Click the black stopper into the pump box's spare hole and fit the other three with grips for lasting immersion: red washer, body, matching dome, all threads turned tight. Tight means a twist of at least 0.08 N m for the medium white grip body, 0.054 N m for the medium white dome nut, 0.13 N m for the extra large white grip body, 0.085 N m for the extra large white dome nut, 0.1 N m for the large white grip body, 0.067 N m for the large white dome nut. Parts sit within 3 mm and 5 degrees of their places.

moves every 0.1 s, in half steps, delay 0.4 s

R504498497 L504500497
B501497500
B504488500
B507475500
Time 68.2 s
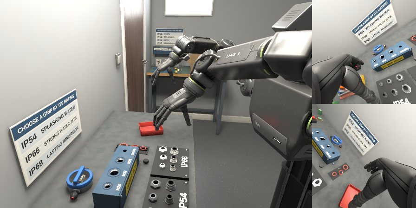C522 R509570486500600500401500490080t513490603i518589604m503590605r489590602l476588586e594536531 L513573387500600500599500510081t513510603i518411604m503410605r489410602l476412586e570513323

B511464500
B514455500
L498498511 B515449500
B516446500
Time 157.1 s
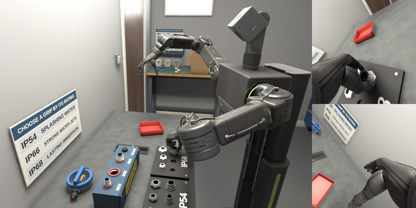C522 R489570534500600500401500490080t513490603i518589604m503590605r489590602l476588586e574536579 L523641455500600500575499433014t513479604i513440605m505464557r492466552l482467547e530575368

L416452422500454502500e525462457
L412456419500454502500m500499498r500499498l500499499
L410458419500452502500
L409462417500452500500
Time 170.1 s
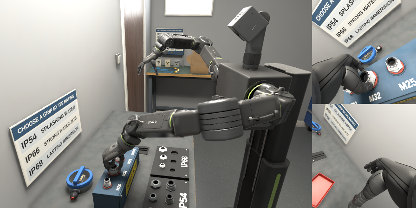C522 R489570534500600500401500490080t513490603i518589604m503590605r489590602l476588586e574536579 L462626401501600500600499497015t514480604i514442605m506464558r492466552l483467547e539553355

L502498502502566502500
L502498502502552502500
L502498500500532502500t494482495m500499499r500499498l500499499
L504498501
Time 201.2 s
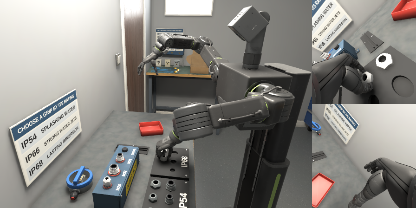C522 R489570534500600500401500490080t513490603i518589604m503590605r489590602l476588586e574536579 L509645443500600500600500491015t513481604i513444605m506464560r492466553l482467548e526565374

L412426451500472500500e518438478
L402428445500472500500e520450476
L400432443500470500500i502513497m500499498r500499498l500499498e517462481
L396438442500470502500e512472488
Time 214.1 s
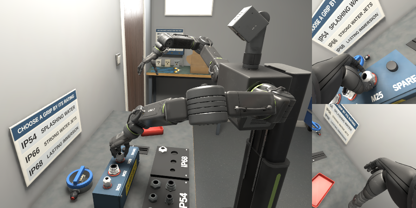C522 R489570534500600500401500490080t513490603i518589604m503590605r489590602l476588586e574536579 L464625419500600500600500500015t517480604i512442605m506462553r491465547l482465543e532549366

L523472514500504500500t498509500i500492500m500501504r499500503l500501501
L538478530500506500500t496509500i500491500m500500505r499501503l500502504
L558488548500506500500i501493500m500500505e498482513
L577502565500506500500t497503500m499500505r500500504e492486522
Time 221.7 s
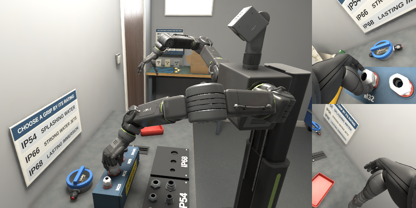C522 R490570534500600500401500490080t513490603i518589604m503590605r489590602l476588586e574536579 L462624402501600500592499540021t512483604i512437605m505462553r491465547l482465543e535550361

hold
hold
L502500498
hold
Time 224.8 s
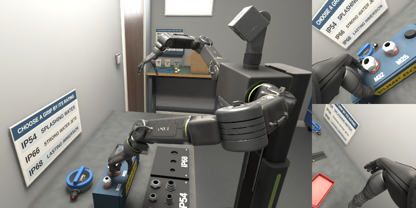C522 R489570533500600500401500490080t513490603i518589604m503590605r489590602l476588586e574536579 L467625395501600500599499489030t513491604i511433605m505463562r492466555l482467548e545553349

L542498527i502504501e504494497
L551498511i501507501e516494485
L551498489i501509501l501500501e527496473
L545500467i499510500e531498470
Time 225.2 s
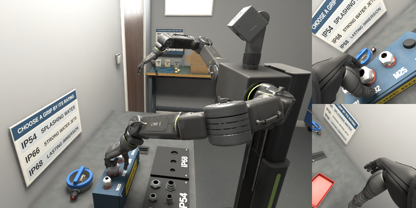C522 R489570534500600500401500490080t513490603i518589604m503590605r489590602l476588586e574536579 L466625404500600500599500489035t513491604i512424605m505463562r492466555l482467549e541553352

L525500447i499508500
L505500438i497504500l500501500
L478500447i498500500
L459502463i498497500
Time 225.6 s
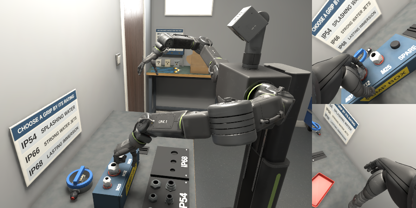C522 R490570534500600500401500490080t513490603i518589604m503590605r489590602l476588586e575536579 L474624404500600500599500488031t513491604i515431606m505463562r492466555l482467550e545552349

L450500491i499495500
L452500517i499493500
L468498538i500493500
L487498549i500495500e469498532
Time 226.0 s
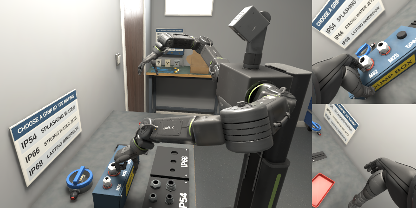C522 R490570533500600500401500490080t513490603i518589604m503590605r489590602l476588586e574536579 L471625395500600500599500488028t513491604i513437605m505463562r492467555l482467550e548553346

L509498551i501497500e482492522
L526498544i502501500
L542496529i502504500
L551496511i502507500
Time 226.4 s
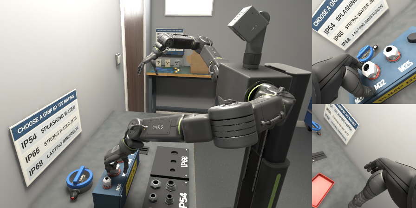C522 R489570534500600500401500490080t513490603i518589604m503590605r489590602l476588586e574536579 L465625399501600500599499489033t513491604i511427605m505463562r492467555l482468550e542553351

L550498487i500509500
L542498466i499509500
L525500447i499507500
L505500438i498502500
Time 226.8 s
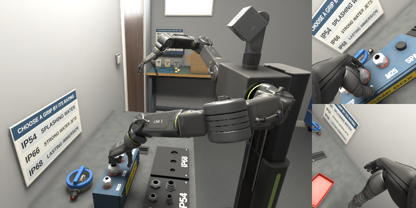C522 R489570534500600500401500490080t513490603i518589604m503590605r489590602l476588586e575536579 L469625406500600500599500488035t513491604i513424605m505463562r492467555l482468550e541552353

L477502443i498499500
L456502459i498497500e491498508
L447500489i499497500e471494528
L451498519i500497500
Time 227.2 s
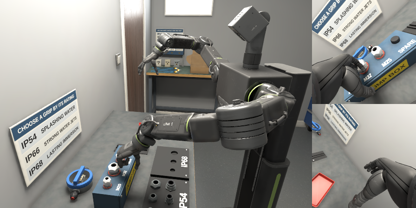C522 R490569534500600500401500490080t513490603i518589604m503590605r489590602l476588586e574536579 L475624399500600500599500488029t513491604i514436605m505463562r492467555l482468550e548553346

L469498540
L489498551
L511498551i501500500
L528498544
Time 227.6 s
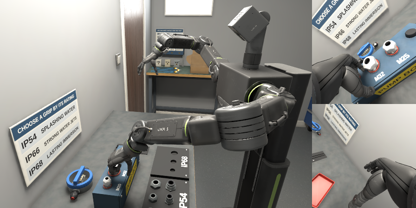C522 R489570534500600500401500490080t513490603i518589604m503590605r489590602l476588586e574536579 L468625394501600500599499488030t513491604i512433605m505463562r492467555l482468550e546552347

L542498529i502505501
L552498515i501508501
L550498509i500509501
L536498510i500512500e505498495
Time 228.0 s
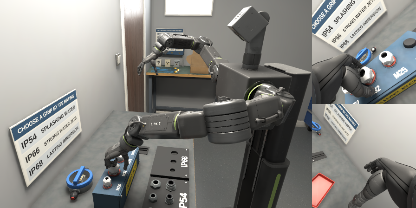C522 R489570534500600500401500490080t513490603i518589604m503590605r489590602l476588586e574536579 L465625403500600500599500489034t513491604i512425605m505463562r492467555l482468550e541552353

L494498511i499513500e485496517
L449498509502498500500i499502500e468496536
L432502484502484500500i499497500
L441502456500464500500
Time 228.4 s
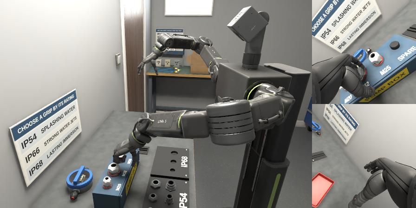C522 R490570534500600500401500490080t513490603i518589604m503590605r489590602l476588586e575536579 L473625407500600500599500488031t513491604i513431606m505463562r492467555l482468550e543552351

L467500455500430500500i500497500
L489500472498400502500e466506545
L498498488498380502500e452494572
L500498498498380502500e447486589
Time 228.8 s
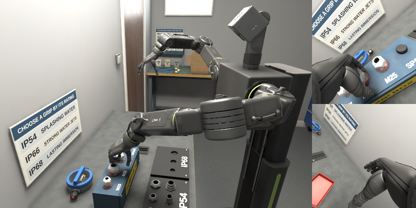C522 R489570534500600500401500490080t513490603i518589604m503590605r489590602l476588586e574536579 L465625406501600500600499494030t513491604i513433606m505463562r492467555l482468550e539552355

L500496502496414503500
L502496502496454501500
L506498499498484500500
hold
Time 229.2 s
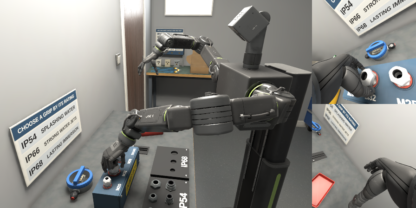C522 R490569533500600500401500490080t513490603i518589604m503590605r489590602l476588586e575536579 L462626401501600501587499550031t513491604i513431606m505463562r492467555l482468550e534553361

hold
L502498498t500496501i500502500
Lt500494501i500504500
Li500504500
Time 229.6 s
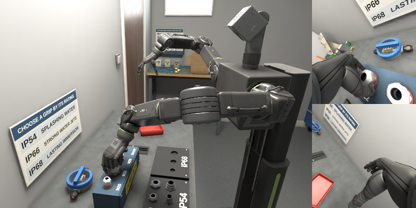C522 R489570534500600500401500490080t513490603i518589604m503590605r489590602l476588586e574536579 L462625402500600500569500573031t513491604i513431606m505463562r492467555l482468550e529551370

Lt500495500i500505500
Lt499496500i500505500
Lt499500500i500506500
Lt500499499i500502499
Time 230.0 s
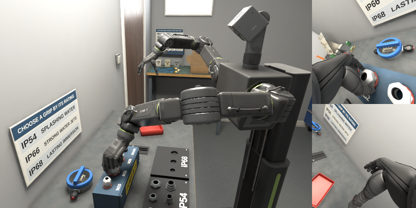C522 R489570534500600500401500490080t513490603i518589604m503590605r489590602l476588586e574536579 L462625402500600500569500573025t513486605i513434606m505463562r492467555l482468550e529551370

Lt500491498i501509498m500500499r500500499
Lt501483496i502515496m500500497r500500498l501500498
Lt501479495i502519495r500500497
L504498499500504500500m500500497
L502498498500526500500i502519495m500500497r500500498l501500498
L502498498500550500500r500500498
L504498497500568500500m500500497r500500498l500500498e527492456
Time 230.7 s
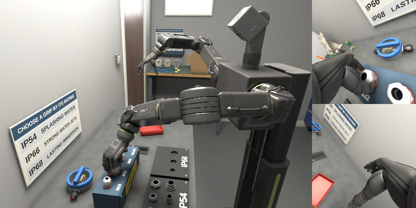C522 R489570534500600500401500490080t513490603i518589604m503590605r489590602l476588586e574536579 L462625401500600500569500573021t513484604i513438605m505463561r492467554l482468549e529551370

L504498497502570502500
L502498500502550502500t497480495m500500498r500500498l500500498
L502498500m500500498r500500498
L502498500500510500500
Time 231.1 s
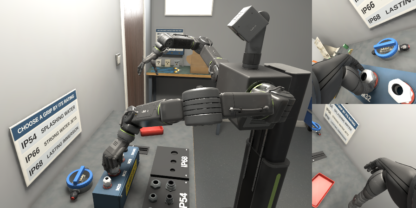C522 R489570534500600500401500490080t513490603i518589604m503590605r489590602l476588586e574536579 L462625401501600500581500559020t515484604i512438605m505463557r492467551l483468547e532551365

Lt494481495m500499498r500499498l500499499
hold
hold
L502498500500496500500t495485497i503515497
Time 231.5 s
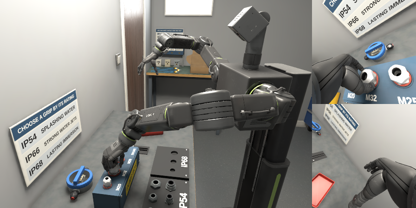C522 R490570534500600500401500490080t513490603i518589604m503590605r489590602l476588586e574536579 L462625401500600500594500535020t517484604i512438605m505463555r492467549l482467545e535550361

L502496500500494500500t498495499i501505499
L502482500500498500500t500501500i500499500
L504468497500506500500t500501500i500499500
L510454486500514502500t500502500i500498500
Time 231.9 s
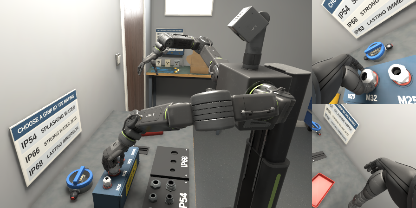C522 R489570534500600500401500490080t513490603i518589604m503590605r489590602l476588586e574536579 L462625401500600500594500535021t517484604i512438605m505462553r492466548l482467544e535550361

L519448472500522500500t500502500i500498500
L533438447500526500500t498507500i500493500m500501504r500501502l500500502e558468440
L545430427500528500500t498509500i501491500m500500505r500500505e578466427
L553428413502528500500t497507500m500500505r500500504e593474420
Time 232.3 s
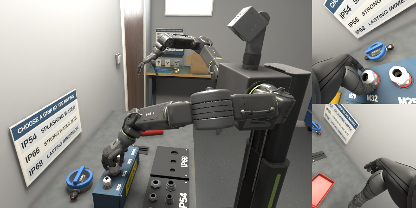C522 R489570534500600500401500490080t513490603i518589604m503590605r489590602l476588586e575536579 L462622401500600500594500535023t517485604i512437605m505462553r492466548l482466544e536548360

L555432413502528500500m500500505r500500503l500501504e597494421
L547450424500530500500t498502500m500501504r500500502e585514433
L538468440500530500500m500501503e568524449
L524484463500528498500m500500502r500500502
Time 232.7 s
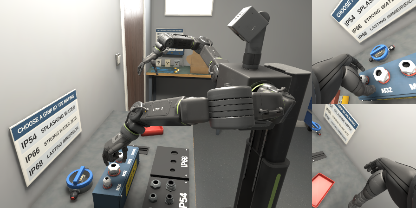C522 R489570534500600500401500490080t513490603i518589604m503590605r489590602l476588586e574536579 L467611392500600500598500520034t515492605i512429605m505463557r492467551l482467545e548543348

L512496479500528498500l500500501
L507502493500528500500
L503502495500526500500r500500501
L504502497500518500500
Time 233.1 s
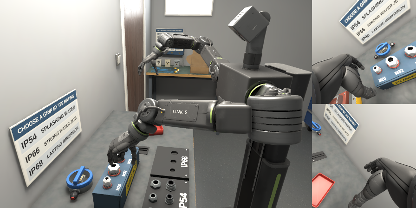C522 R490570534500600500401500490080t513490603i518589604m503590605r489590602l476588586e574536579 L475603379499600500600501502037t513495604i513427605m505464561r492466554l482468549e562546338

L502500500500510500500
hold
hold
hold
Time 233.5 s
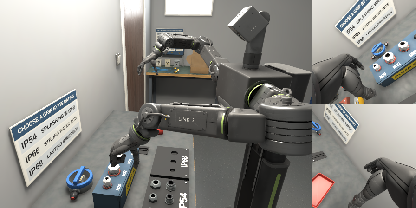C522 R489570534500600500401500490080t513490603i518589604m503590605r489590602l476588586e574536579 L476603378500600500599500486038t513495604i513427605m505463562r492467555l482468550e564547336

hold
hold
hold
hold
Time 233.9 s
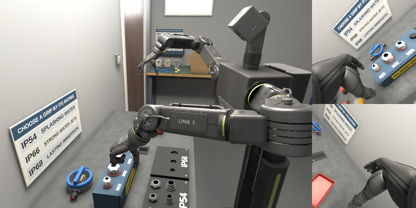C522 R489570534500600500401500490080t513490603i518589604m503590605r489590602l476588586e574536579 L476603378500600500599500483038t513495605i513427605m505463562r492467555l482468550e563548336

hold
hold
hold
hold
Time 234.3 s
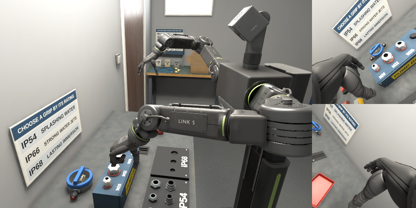C522 R490570534500600500401500490080t513490603i518589604m503590605r489590602l476588586e574536579 L476603378500600500599500483038t513495605i513427605m505463562r492467555l482468550e563548336

hold
hold
hold
hold
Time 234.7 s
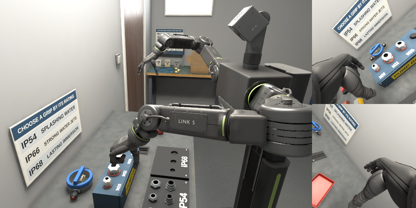C522 R490570534500600500401500490080t513490603i518589604m503590605r489590602l476588586e574536579 L476603378500600500599500483038t513495605i513427605m505463562r492467555l482468550e563548336

done
